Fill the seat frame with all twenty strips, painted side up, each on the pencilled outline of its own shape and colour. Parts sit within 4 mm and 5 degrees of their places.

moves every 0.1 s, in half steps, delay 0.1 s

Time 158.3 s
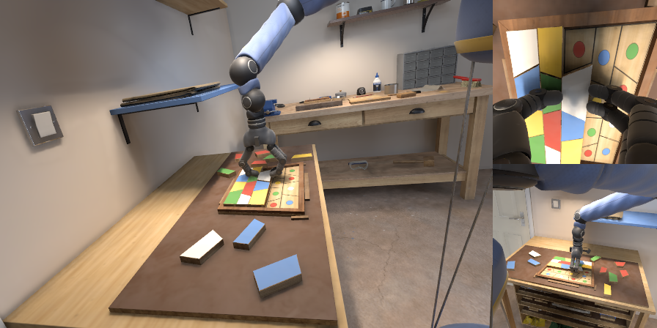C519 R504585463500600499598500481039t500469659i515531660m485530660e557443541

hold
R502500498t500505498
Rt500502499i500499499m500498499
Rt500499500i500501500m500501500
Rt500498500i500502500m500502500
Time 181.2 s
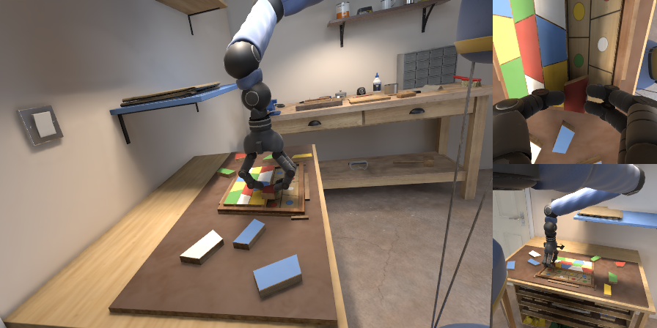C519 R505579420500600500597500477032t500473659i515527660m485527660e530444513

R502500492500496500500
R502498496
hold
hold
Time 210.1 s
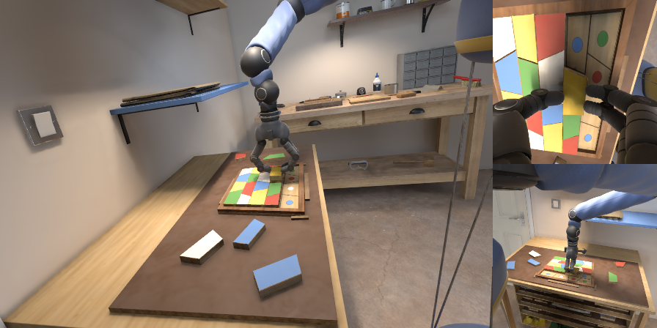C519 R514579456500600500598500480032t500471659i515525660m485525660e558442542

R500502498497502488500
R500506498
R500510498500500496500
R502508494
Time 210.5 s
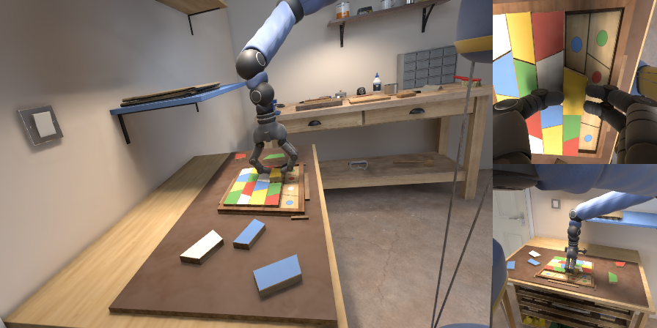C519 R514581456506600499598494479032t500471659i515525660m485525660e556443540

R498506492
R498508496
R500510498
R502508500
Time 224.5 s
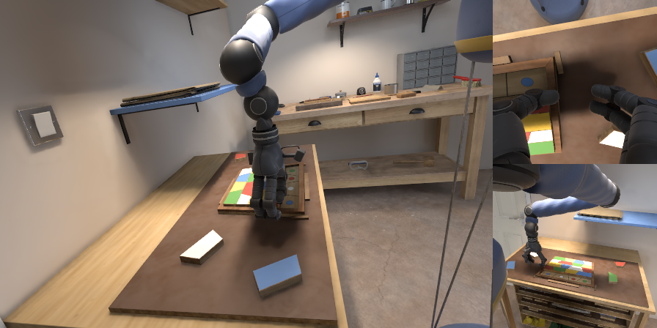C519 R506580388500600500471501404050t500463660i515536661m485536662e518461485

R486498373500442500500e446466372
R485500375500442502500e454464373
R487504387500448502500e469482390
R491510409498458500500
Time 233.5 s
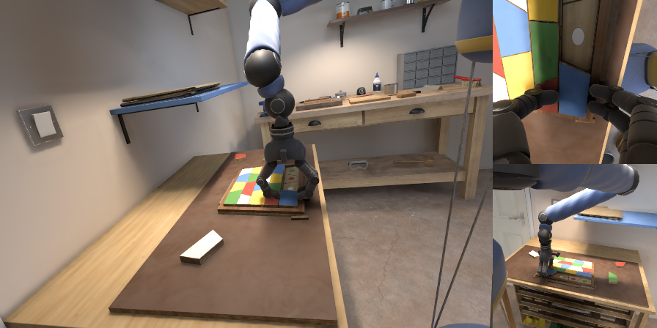C519 R518585417499600500598501481049t500461660i515532660m485532661e529445510

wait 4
Rt500499501
hold
hold
Rt500500501
hold
hold
Rt500500501
hold
Rt500500501
hold
Rt500501501
hold
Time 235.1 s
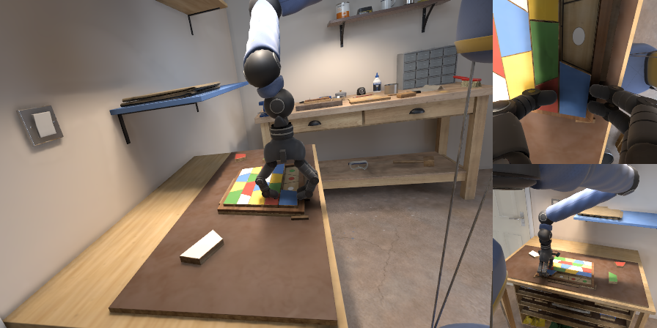C519 R518585417499600500598501481050t500460659i515532660m485532661e529445511

hold
hold
hold
hold
hold
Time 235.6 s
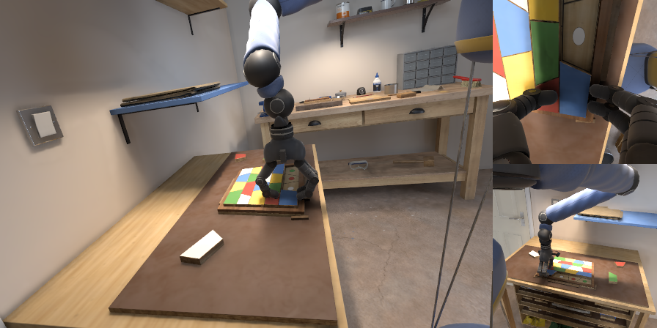C519 R518585417499600500598501481049t500461659i515532660m485532661e529445511

hold
hold
hold
Rt500499501
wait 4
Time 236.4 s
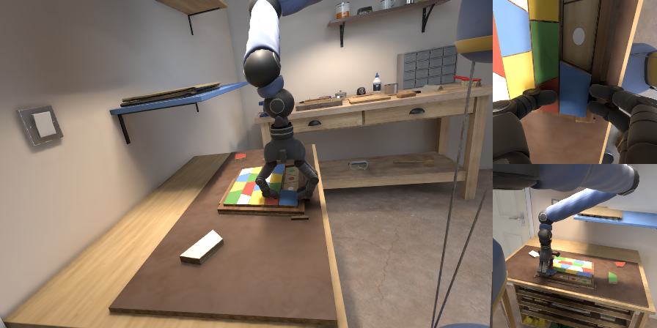C519 R518585417499600500598501481050t500460659i515532660m485532661e529445511

hold
hold
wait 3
R504496498
R504490498
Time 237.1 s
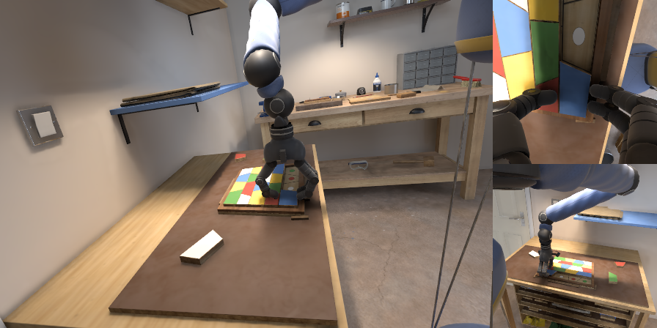C519 R518585417499600500598501481050t500460660i515532660m485532661e529445511

R500482498500498500500
R496476496500494500500t500503501i500503501m500503501e498480500
R487478487500480500500t500504500
R473486476500460500500
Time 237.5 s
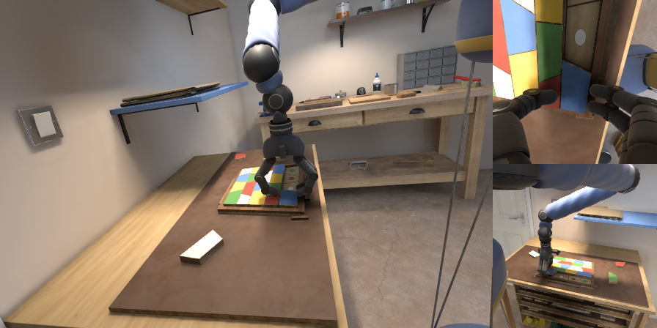C519 R516581415499600499600501492050t500462660i515535661m485535661e528441510

R458496465502438498500
R443496456502420500500
R435496452500410500500e463476442
R435496452500406500500e464474438
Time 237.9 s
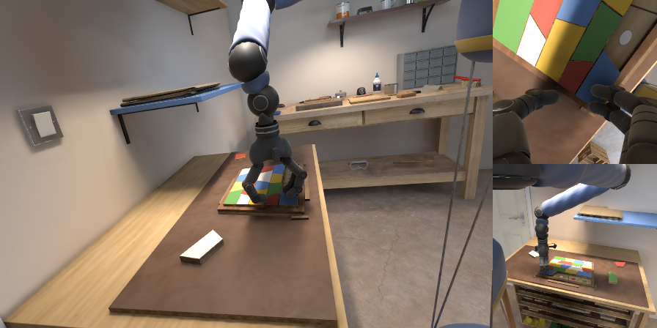C519 R505581408500600500591500542049t500463660i515535661m485535661e521438499

R435496450500406502500e466478436
R435496450500406502500e468480434
R435496450500404500500e468474430
R433496450500404500500
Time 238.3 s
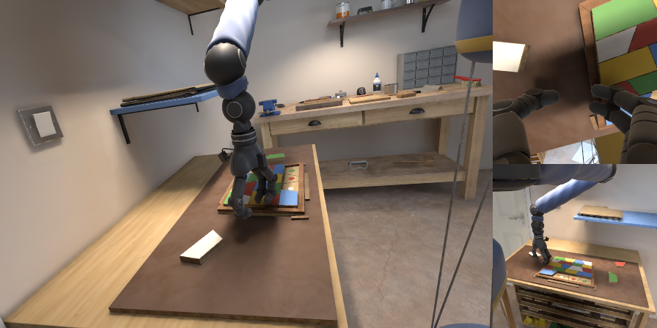C519 R491581397501600500542500591049t500463660i515535661m485535661e513432483

R433496450500406502500
R433494452500406502500e475474422
R437498450500406500500e475476418
R435500450500406500500e477476412
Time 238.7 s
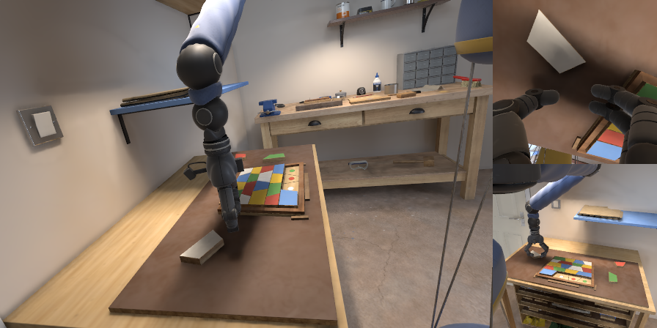C519 R476581387501600500473500596049t500463660i515535661m485535661e507426466

R437506452500410502500e481482415
R446506461498424502500
R462510472500442502500
R477508483500466502500
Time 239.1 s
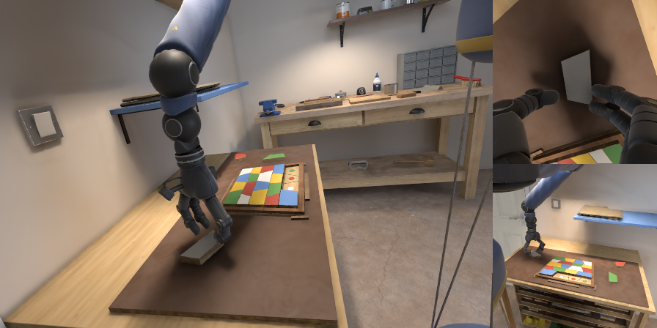C519 R464583379501600500425501566049t500463660i515535661m485535661e504423450

R491506489500484502500
R498502496500494502500
R502498498
hold
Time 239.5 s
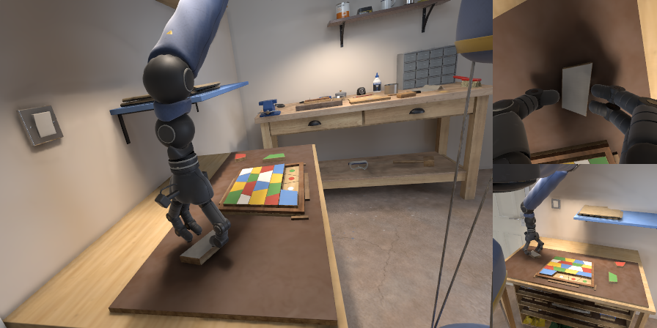C519 R463584378500600500420500560049t500463660i515535661m485535661e504423448

hold
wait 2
R500504496
R498510496
R500514496
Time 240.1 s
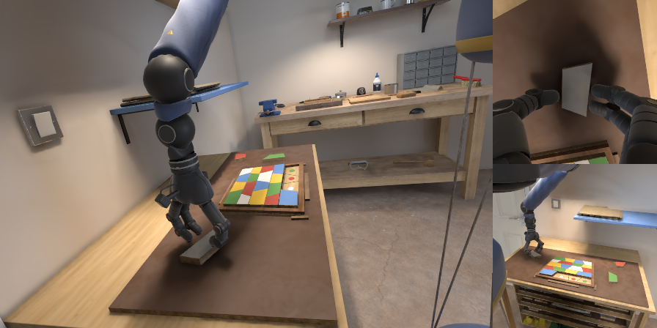C519 R462585377500600500420500560049t500463660i515535661m485535661e504424447

R500514498
R502510498
hold
hold
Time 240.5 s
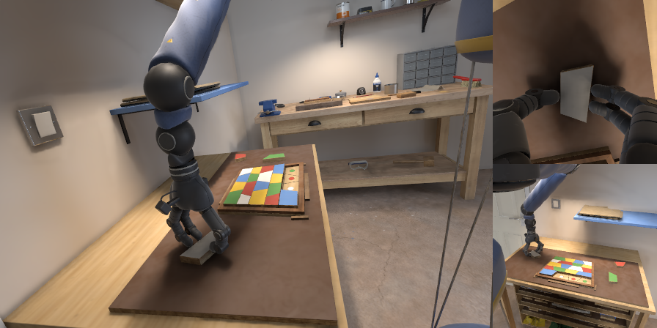C519 R462588377500600500420500560049t500463660i515535661m485535661e503426446

hold
Rt500505499i500495499m500495499
hold
Rt500504499
Rt500500499i500496499m500496499
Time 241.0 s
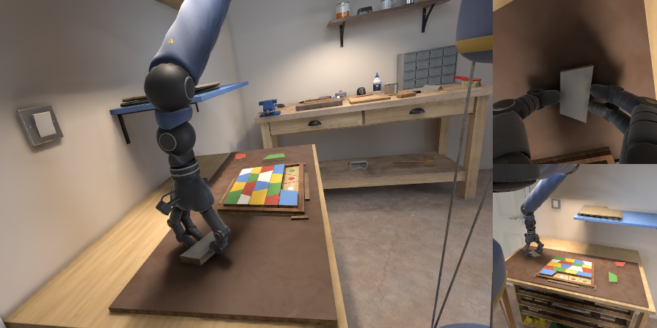C519 R462588377500600500420500560043t500466660i515532661m485532661e503426446

Rt500503498i500495499m500495499
hold
Rm500496499
Rt500505498
R502492498i500496499m500495499
R502484498t500506497
R502474500
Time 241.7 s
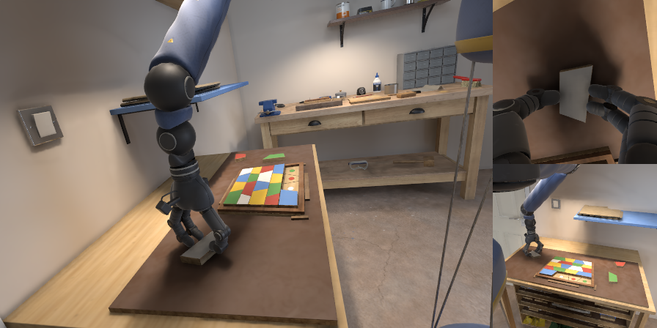C519 R462587377500600500420500560043t500465659i515531661m485531661e504425447

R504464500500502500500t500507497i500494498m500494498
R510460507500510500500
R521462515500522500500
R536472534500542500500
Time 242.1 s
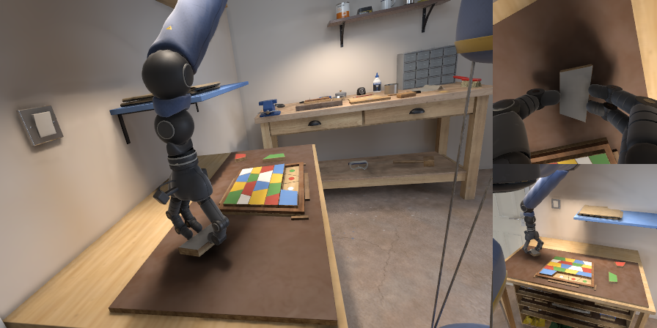C519 R463580378500600500424500564043t500466659i515531661m485531661e504420452

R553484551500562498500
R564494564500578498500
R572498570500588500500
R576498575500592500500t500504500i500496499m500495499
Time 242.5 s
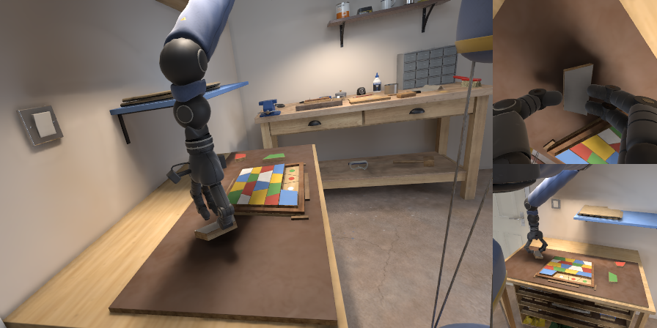C519 R476578392500600500471500596031t500472656i515525659m485525659e509423472

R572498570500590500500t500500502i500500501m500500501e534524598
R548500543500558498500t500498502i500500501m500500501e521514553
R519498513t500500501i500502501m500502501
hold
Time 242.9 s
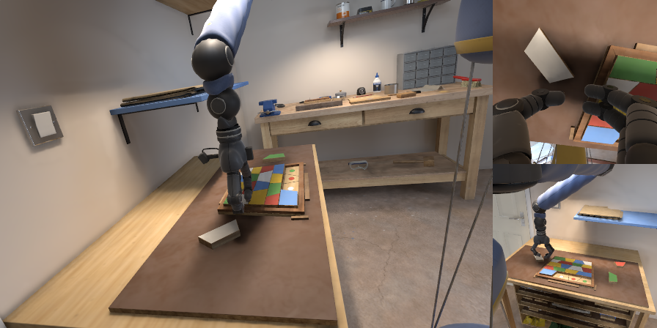C519 R486578402500600499514501599030t500472658i515525660m485524660e514426485

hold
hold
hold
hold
